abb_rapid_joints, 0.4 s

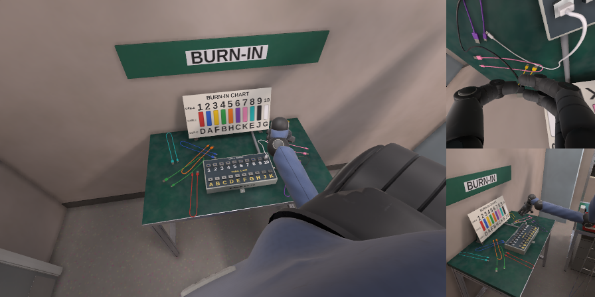R joints -9 20 21 109 30 -84 -81, 554 -736 128, 24 -49 -84, 83 55 -9, 3, tips 0 -15 159, 15 5 160, -15 15 161. Torso joints 940. Base. Head -35 50. Camera 115 -52 951, 53 -36 -77, -57 -82 0
MoveAbsJ [-8.8,20.1,21.0,109.3,30.5,-84.1,-80.8], vmax, fine, tool0;
g_MoveTo 2.6;
Set_thumb [0.0,-15.0,158.6];
Set_index [15.2,5.2,160.5];
Set_middle [-15.2,15.0,160.8];
Set_torso [939.9];
Set_base [0.0,0.0,0.0];
Set_head [-34.9,50.1];

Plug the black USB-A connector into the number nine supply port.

MoveAbsJ [-8.9,25.2,4.6,107.7,63.3,-67.1,-63.0], vmax, fine, tool0;
g_MoveTo 0.0;
Set_thumb [0.0,-6.1,153.5];
Set_index [15.2,-2.8,156.3];
Set_middle [-15.2,7.1,157.3];
Set_head [-34.8,50.0];
